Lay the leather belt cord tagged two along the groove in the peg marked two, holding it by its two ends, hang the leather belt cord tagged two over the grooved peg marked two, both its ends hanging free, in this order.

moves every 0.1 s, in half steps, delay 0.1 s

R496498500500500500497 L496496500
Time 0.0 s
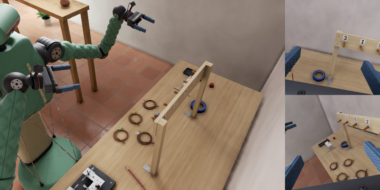C544 R438652436584520550548513413110e368731324 L521662572588516455454507412110e427760645

R512514503500504502500 L496512498502498502500
R538538508498510506492 L498538494502498508500
R559560515498516510500 L500562492503496512500
R573572517497520512495 L502576490503496514500
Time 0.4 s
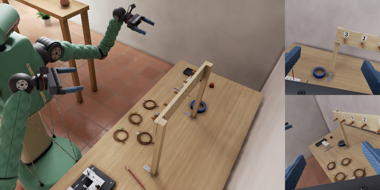C544 R445660437587524544542514410102e371733327 L521670571588521457455506411110e425763644

R575580519497522512500 L500582490505494516500
R569582521497522512496 L499580488505494516500
R559588525497522512500 L497580486505494516500e472516503
R551594528495522512495 L495580486505496516500e472514505
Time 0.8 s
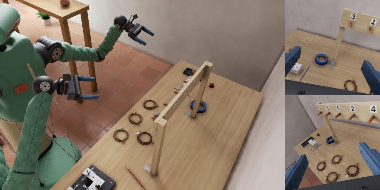C544 R459675441590531532528515405093e378739333 L522686569587531461457504410110e420768643

R544598534495522512500 L495580486505494516500e474514503
R542598536497522512496 L495580484505494516500e476514499
R540598536497522514500 L495580482505494516500e478512499
R536598538497520514496 L493578480503496516500e480510501
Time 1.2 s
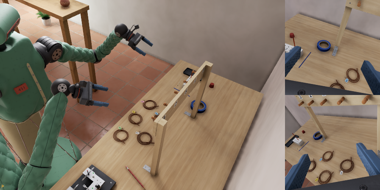C544 R471699450590541515510514401084e387749346 L521706566583544466461503408110e413772644

R532598542497520512500 L491576478503496516500
R528598543498520510496 L491574478505496516500
R528596545497520512500e532510540 L489574477505494514500
R530596547497520512496e543460516 L489574475503494514500
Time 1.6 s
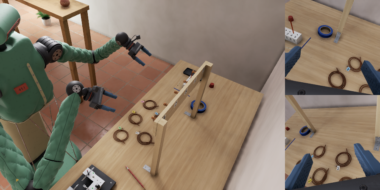C544 R477718458588548503496513401076e391756355 L521720562579553470464501407110e410774644

R530594545497518512500e552428506 L487572473503496514500
R530596547497518512496e557422513 L485572471505496514500
R528592547497518512500e565418529 L485568471505496514500
R530592551497518512496e570418541 L485570471503496516500
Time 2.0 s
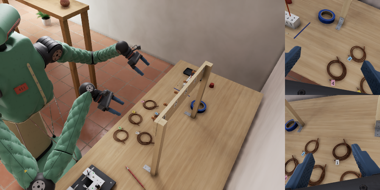C544 R485739468583555490481510402068e401745357 L518737556575562475467501405110e407776643

R530592551497518512500e572420553 L483570471503496514500
R530590551497518512496e571424565 L483568471503496514500
R528590551497518512500e571426577 L483566469503496514500
R528588551499518512497e566432585 L483566467503496514500
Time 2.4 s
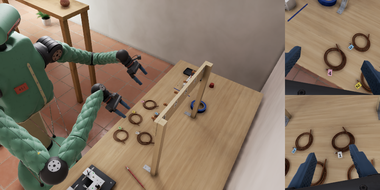C544 R492759479576561477467506406060e416727368 L516752550568570479470500404110e406777643

R528584551499516512500e564428593 L481564469503496512500
R526574545499514512500e558428597 L483556473503496512500
R520562539498512510500e542454582 L485548475504496510500
R517550533500510506500e525500565 L487538479504498508500
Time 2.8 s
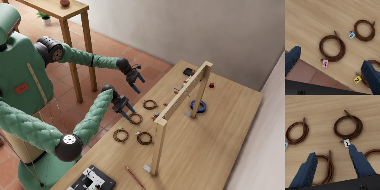C544 R499778490567566467455501411057e431710390 L513767544562577483474500403110e407780640

R509534522500508504500 L489526483502498506500
R502514508500504502497
R498498500500500502497
R498496500500498500497
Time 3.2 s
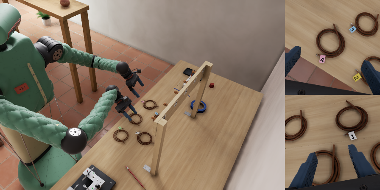C544 R500783493564568464452500412054e433712395 L512771542560579485475500403110e408781639

R498496500
hold
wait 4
R496496500
R494494498 L496494498
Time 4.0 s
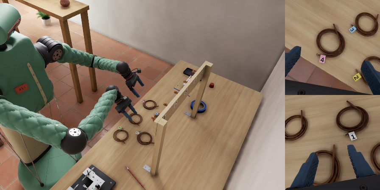C544 R501783493565567465452500412054e433712395 L512771542560579484475500403110e408781639

L496492498
hold
L496496500
R498496500
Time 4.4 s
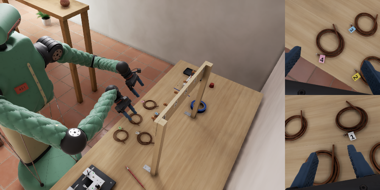C544 R500783493565567465452500412054e433712395 L511770542560579484475500403110e408780639

R498496500500500500475
R510512492500506500500
R527534483500512500462
R535546480500514500500
R533544481500512500500
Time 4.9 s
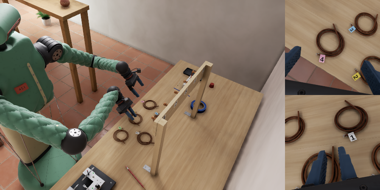C544 R503787491563568462448500414016e433714396 L511770542560579484475500403110e408780639

R525540487502510500500
R514532491502508498500
R506524494500504498500
R500522496
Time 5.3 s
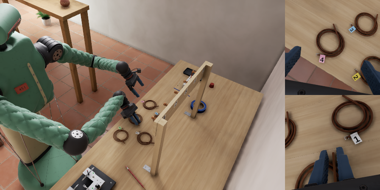C544 R509796488560568457441500419016e432721399 L511770542560579484475500403110e408780639

R498510498
R498502500
R498496500500500500484
hold
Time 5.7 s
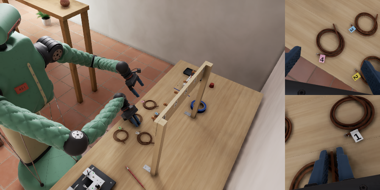C544 R509799488560567457442500419016e432722400 L511770542560579484475500403110e408780639

hold
hold
hold
hold
R494464494500498500500 L494500494500490500490
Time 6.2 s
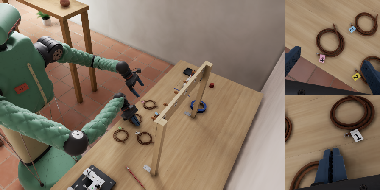C544 R509799488560568457442500419003e432722400 L511770542560579484475500403110e408780639

R491432488500494500500e501458476 L491506488500478498477
R483410475500492500500e498444460 L487510481500472498500
R473408467500490500500e492444450 L485512477500470498480e531508477
R464416450500488500500e481448433 L481514471500470498500e540486494
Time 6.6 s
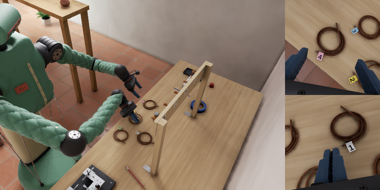C544 R506783483562568460446500416003e431711390 L509773538562578496493500400079e411784634

R455428438500488500500e472452419 L479516469502474498493e544476498
R449442428500488500500e462458412 L479518469500478500500e544480494
R447446426500486500500e456458410 L477520467500478500489e546484490
R447448424500486500500e450460410 L474524459500476498500e561476487
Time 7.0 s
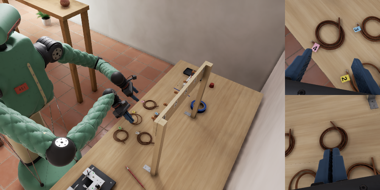C544 R498771471566567466454500411003e426703376 L506777532563578506509500400063e418781634

R451452428500486500500e448464416 L470528451500474498490e585450490
R461468444500490502500e457476436 L470528451500474500500e599434488
R470478459500492502500e468484454 L470528453500474500493e597442474
R477488473500494500500e477492469 L472528459500476500500e580466464
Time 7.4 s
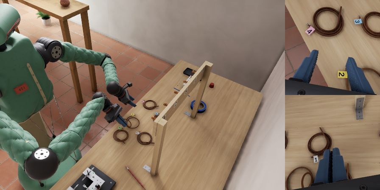C544 R489763458568568472462500408003e415694358 L500783523562577518528500404044e434771632

R483490477 L476522463500480500500e562482459
R489492487500498500500 L485510477500488500500e535494472
R494494494500498500500 Le515500487
hold
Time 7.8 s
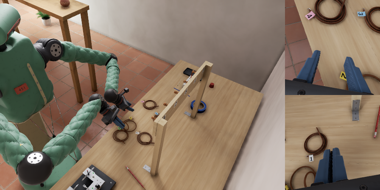C544 R486762454569568474465500406003e411692353 L496788516559576526540500408044e447766625

R496496500
L498498498500502500480
L501506484500510500500e506496498
L505516470500522500472e512486501
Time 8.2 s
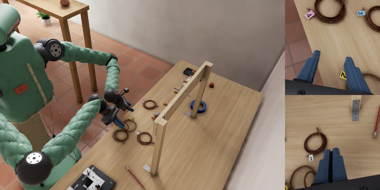C544 R486761454569568474465500406003e410692352 L497788516560576525539500408034e447766625

R498498498 L508520460500528500500e516482501
L508524458500530500500e518478501
L508520460498530500500e516478501
L508518466498526500500e514482503
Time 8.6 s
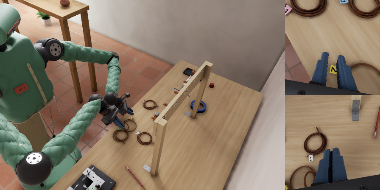C544 R486762454569568474465500406003e410692352 L499794507564576511517500401016e451761625

L505518474500520500500e514482501
L503522482500514500500e516478501
R498496500 L500520490500508500500e516478501
L498518496e516480501
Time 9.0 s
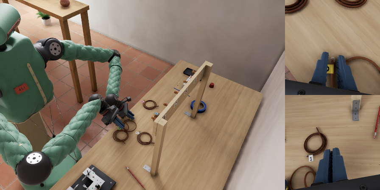C544 R486762454569568474465500406003e410692352 L500799503564576504506501400016e454756626

L498508498e510490498
Le506496498
hold
hold
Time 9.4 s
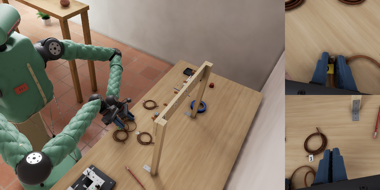C544 R486761454569568474465500406003e410692352 L500800503565576504506500400016e455754626

hold
L496500500500500502484
hold
hold
hold
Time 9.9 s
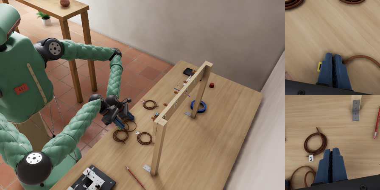C544 R486761454569568474465500406003e410692352 L500800503564577504506500400004e455754626

hold
hold
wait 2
R498494494502502498500 L504466498500502500500
R499492486504506498500 L512428497500504500500
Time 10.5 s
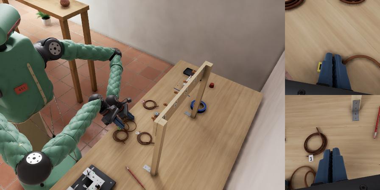C544 R486761454569568474465500406003e410692352 L500800503564577504506500400003e455754626

R499490480506508498500 L518398497500506498500
R499490478506510496500 L520390497500506498500
R499488474508512494500 L526388497500508500500
R499486468510514494500 L536388498500510500500
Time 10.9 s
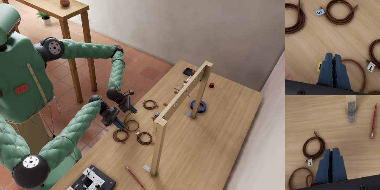C544 R487760449569567472458506410003e407694349 L506776502565576500500500400003e460745627

R502484460512516495500 L542394496500512498500
R502482456514520495500e477512475 L546392496498514498500e522452497
R502482454514520493500 L546396494498514498500
R502478456514520493500 L548394496500514498500
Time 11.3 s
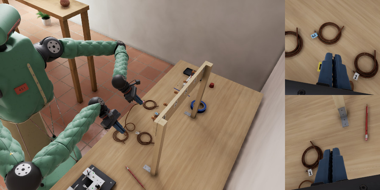C544 R488757441568567470448515416003e403696344 L514757502565576495492500400003e463738627

R502480454514520493500 L546396496500514498500
R504480454514520495500 L548394496498514496500
R502482454514520495500e475512477 L548396494498512496500
R502482454514522493500e477510479 L548392494500514498500
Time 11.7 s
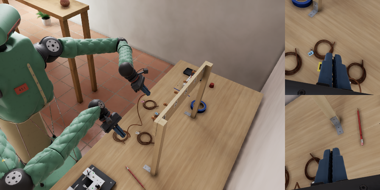C544 R489753431566568467436528428003e396698337 L526733501565575487481499402003e468728626

R502482454514522493500 L546394494500514498500
R502482456514520493500 L546398496500514498500
R502480454514520493500 L548394496498514498500
R502480456514520493500 L546394496498514498500
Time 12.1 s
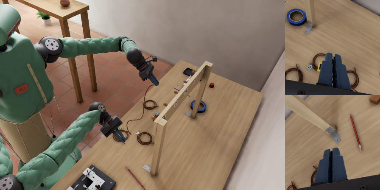C544 R490750422564568465429537441003e391700334 L535714500564575481472500404003e472724622

R502480454514520493500 L546394496500514496500e532474461
R502482454514520493500 L546394496500512496500e534472458
R502482454514520493500 L546392494500512498500
R502482456514520495500e481506485 L544394494498514498500
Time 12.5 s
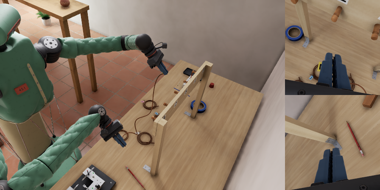C544 R491746411562569463423547458003e384703329 L547689499562574474462500408003e480717613

R502480456516520495500 L544396494498514498500
R502480456514520493500 L544396496500514498500
R502482454514520493500 L544394496500514496500
R502482458514520493500 L544398496498512496500
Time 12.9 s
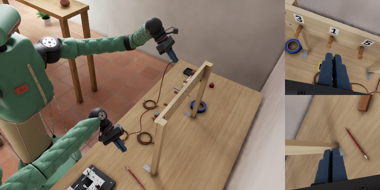C544 R492743402560570462420555476003e379704325 L558668498560573467452500412003e487709604

R500482460512518495500 L540404496498512498500
R500484464512516495500 L536414496500510498500
R501486470510514494500 L528428495500508498500
R501488476508512496500 L522440497500508498500
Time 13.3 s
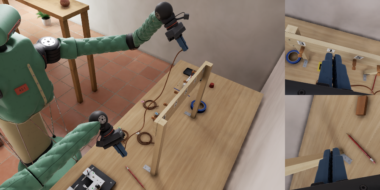C544 R493740394558572461420559490003e375706323 L566650497558572462445500416003e492701594

R499492486e500500500 L512464501
L502484500
R496496500 L496496500
hold
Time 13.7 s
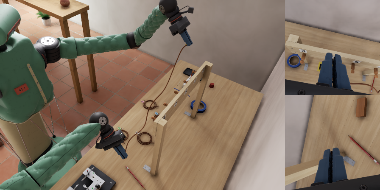C544 R493740393557572460420560494003e375705323 L568646497557572461443500418003e493698592

hold
hold
hold
hold
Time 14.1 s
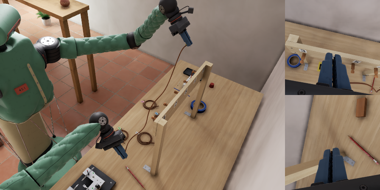C544 R493740393557572460420560494003e375705323 L568646497557572461443500418003e493698592

hold
hold
hold
hold
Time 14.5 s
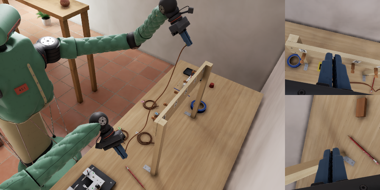C544 R493740393557572460420560494003e375705323 L568646497557572461443500418003e493698592

hold
hold
hold
hold
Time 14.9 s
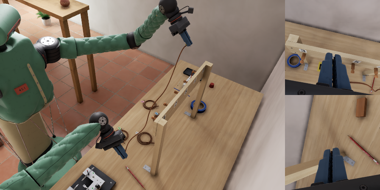C544 R493740393557572460420560494003e375705323 L568646497557572461443500418003e493698592

hold
hold
hold
hold
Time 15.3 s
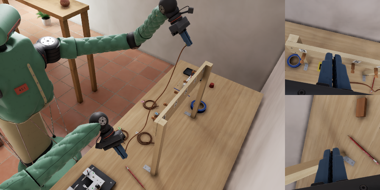C544 R493740393557572460420560494003e375705323 L568646497557572461443500418003e493698592

hold
hold
hold
R499504476 L514480499
R504510454 L534466496
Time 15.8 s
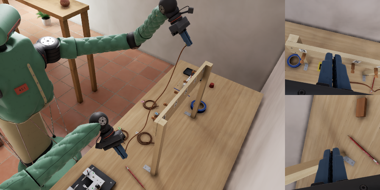C544 R493740393557572460420560494003e375705323 L568646497557572461443500418003e493698592

R518510451 L543472484
R532508461 L543488480
R533504473e518504511 L537498482
R525502483e512502507 L529500489
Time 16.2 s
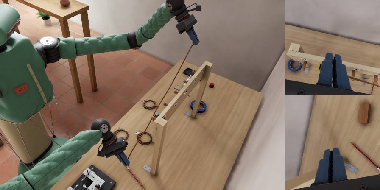C544 R498742383557572461420560494003e372707321 L578642494557572461443500418003e495694584

R512498493e508504504 L512496495
hold
hold
hold
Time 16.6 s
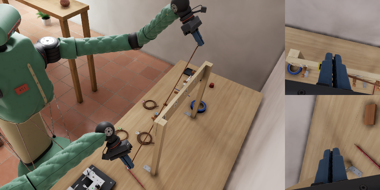C544 R501743382557572461420560494003e372706322 L581643493557572461443500418003e496693583

R498498498
L498498498
hold
R498498500 L498498500
